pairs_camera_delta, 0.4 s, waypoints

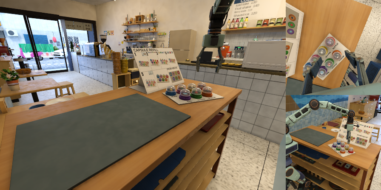R 375 -150 751, 0 93 36, 96 10 -25, 90. Base. Camera 272, 1 -94 -35

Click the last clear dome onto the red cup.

position x=-1 y=-7 z=-15 rotation rx=-0.6 ry=+0.0 rz=-0.1 | base forward=+0 left=+0 turn_left=+0.0
